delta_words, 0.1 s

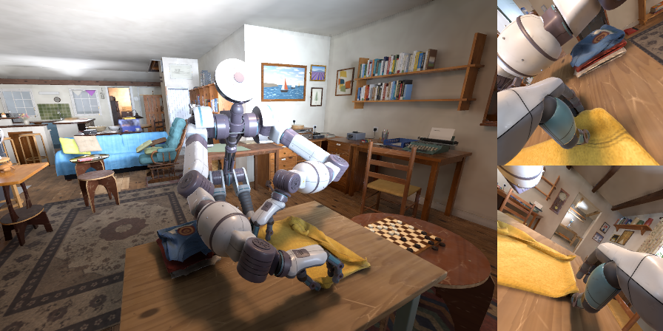R 215 508 545, 50 86 12, 83 -51 20, 35, tips 21 30 153, 30 86 154, 6 86 155. L 45 518 764, 1 100 1, 75 -1 66, 43, tips 21 -27 153, 30 -90 155, 6 -90 155. Base. Camera 1308, 0 27 96, 100 2 0

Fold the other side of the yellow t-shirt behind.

R right 6 away 3 tipaway 0t500500500i500499500m500500500 L open 1t500500500i500500500m500500500 B500500500
